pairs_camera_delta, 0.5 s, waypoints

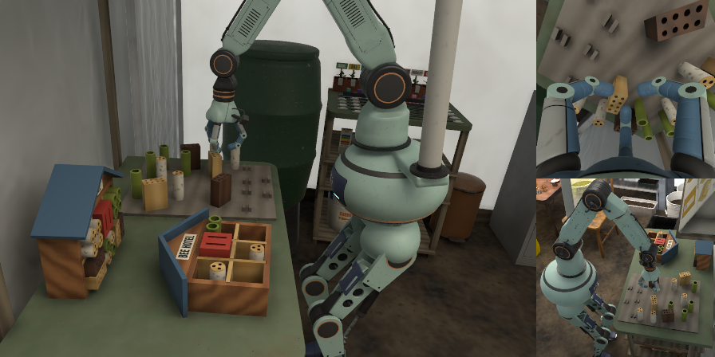R -136 -85 1231, -8 90 42, -96 4 -27, 36, tips 0 -26 133, 23 13 133, -22 13 133. Base. Camera 581, 7 -90 -43

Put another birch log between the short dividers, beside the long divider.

position x=-34 y=-46 z=+117 rotation rx=+0.1 ry=-0.4 rz=-0.7 thumb thumb_x=+0 thumb_y=+0 thumb_z=+0 index index_x=+0 index_y=+0 index_z=+0 middle middle_x=+0 middle_y=+0 middle_z=+0 | base forward=+0 left=+0 turn_left=+0.0
